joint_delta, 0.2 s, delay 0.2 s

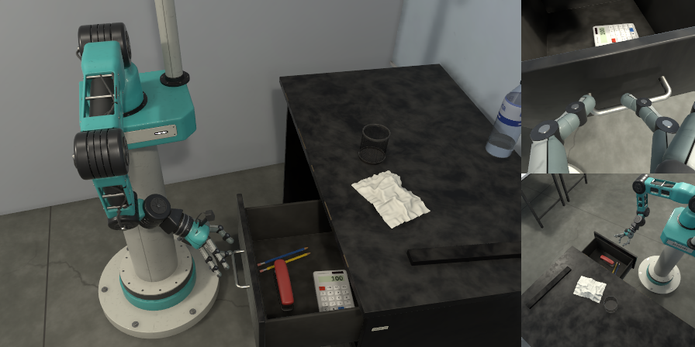R joints 5 91 111 -61 -23 -13, 405 218 646, 26 79 -56, 95 -31 1, 26, tips 0 -21 122, 19 86 109, 0 19 123, -19 86 109. Camera 1241 68 1668, -72 21 -67, 27 96 0

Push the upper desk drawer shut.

R494538458490493508501t500500500i500500500m500501500r500501500
